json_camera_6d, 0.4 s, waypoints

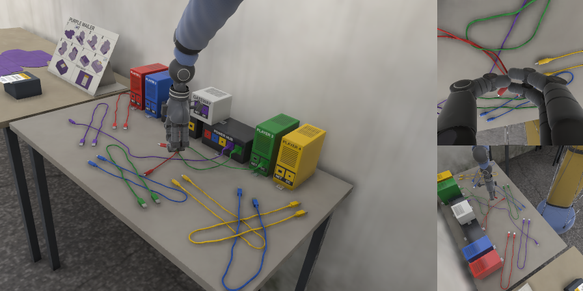R -149 5 1162, -16 85 51, 40 53 -75, 0, tips 0 -10 159, 15 5 160, -15 6 161. Base. Camera 673, 11 -86 -50
{"arm": {"position": [-0.149, 0.005, 1.162], "rotation": [0.903, -0.080, 0.422, 0.398, 0.525, -0.752], "gripper": 0.000, "thumb": [0.000, -0.010, 0.159], "index": [0.015, 0.005, 0.160], "middle": [-0.015, 0.006, 0.161]}, "base": [0.000, 0.000, 0.000]}

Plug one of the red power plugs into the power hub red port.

{"arm": {"position": [-0.142, -0.010, 1.171], "rotation": [0.979, 0.190, -0.069, -0.158, 0.503, -0.849], "gripper": 0.000, "thumb": [0.000, -0.007, 0.157], "index": [0.015, 0.003, 0.159], "middle": [-0.015, 0.002, 0.158]}, "base": [0.000, 0.000, 0.000]}
